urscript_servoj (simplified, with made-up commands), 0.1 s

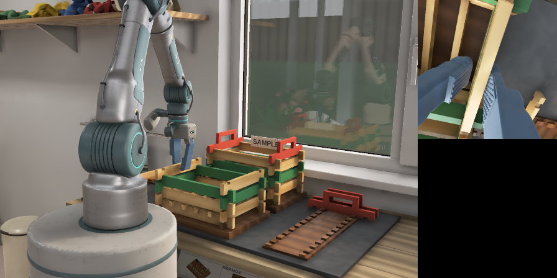R joints -41 20 121 1 38 21, 366 294 155, 0 1 -100, -33 94 1, 20. Torso joints 200. Base. Camera -356 -987 526, 54 82 -18, 84 -55 1
servoj([-0.7141, 0.3555, 2.1139, 0.0136, 0.6664, 0.3629])
rq_move(198)
set_torso([0.200])
set_base([0.000, 0.000, 0.0000])

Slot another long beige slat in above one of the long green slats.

servoj([-0.7135, 0.3304, 2.1038, 0.0131, 0.7013, 0.3629])
set_base([0.000, 0.000, 0.0001])
